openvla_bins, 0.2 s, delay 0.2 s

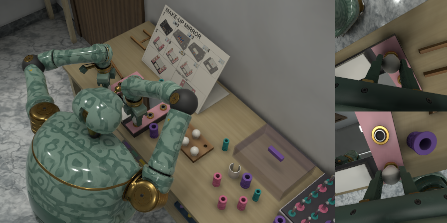R -129 35 1703, 0 61 79, 58 65 -50, 34. L -266 -104 1808, 0 62 79, 5 -79 62, 34. Base. Camera 1438, 0 -61 -79

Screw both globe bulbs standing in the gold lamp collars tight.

128 128 128 128 128 129 106 128 128 128 128 129 129 106 128 128 128
